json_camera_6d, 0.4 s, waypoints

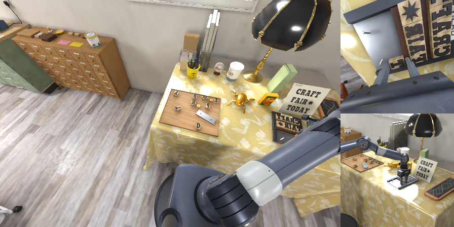R 778 139 763, 1 55 83, 37 -77 51, 46. Base. Camera 751, 0 -56 -83
{"arm": {"position": [0.778, 0.139, 0.763], "rotation": [-0.927, -0.309, 0.211, 0.374, -0.775, 0.510], "gripper": 0.046}, "base": [0.000, 0.000, 0.000]}

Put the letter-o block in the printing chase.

{"arm": {"position": [0.767, 0.118, 0.746], "rotation": [-0.919, -0.325, 0.222, 0.394, -0.768, 0.505], "gripper": 0.054}, "base": [0.000, 0.000, 0.000]}
